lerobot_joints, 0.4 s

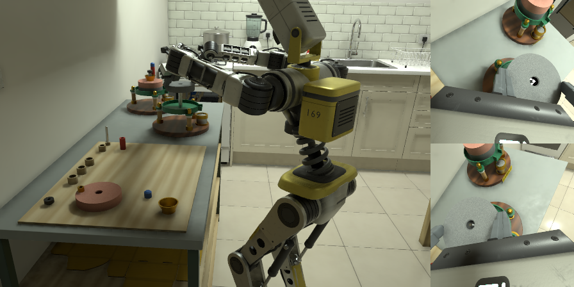R joints 92 14 -83 65 -128 78 62, 676 -88 221, 66 -12 -74, -17 -99 1, 0. L joints 103 11 -104 56 79 -55 -136, 699 55 221, 66 -9 -75, -15 -99 -1, 0. Torso joints 388. Base. Camera -598 1010 575, 66 -65 -37, -69 -72 2
{"right_j1.pos": 92.5, "right_j2.pos": 13.7, "right_j3.pos": -82.8, "right_j4.pos": 64.8, "right_j5.pos": -128.0, "right_j6.pos": 77.7, "right_j7.pos": 62.3, "right_grip.pos": 0, "left_j1.pos": 103.2, "left_j2.pos": 10.5, "left_j3.pos": -104.4, "left_j4.pos": 56.0, "left_j5.pos": 79.4, "left_j6.pos": -55.4, "left_j7.pos": -136.1, "left_grip.pos": 0, "t1.pos": 387.7, "forward.pos": 0.0, "left.pos": 0.0, "turn_left.pos": 0.0}

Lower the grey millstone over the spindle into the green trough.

{"right_j1.pos": 91.3, "right_j2.pos": 13.8, "right_j3.pos": -83.0, "right_j4.pos": 65.4, "right_j5.pos": -128.9, "right_j6.pos": 76.2, "right_j7.pos": 63.3, "right_grip.pos": 0, "left_j1.pos": 102.3, "left_j2.pos": 10.9, "left_j3.pos": -104.5, "left_j4.pos": 57.5, "left_j5.pos": 78.2, "left_j6.pos": -53.9, "left_j7.pos": -134.8, "left_grip.pos": 0, "t1.pos": 387.9, "forward.pos": 0.0, "left.pos": 0.0, "turn_left.pos": 0.0}
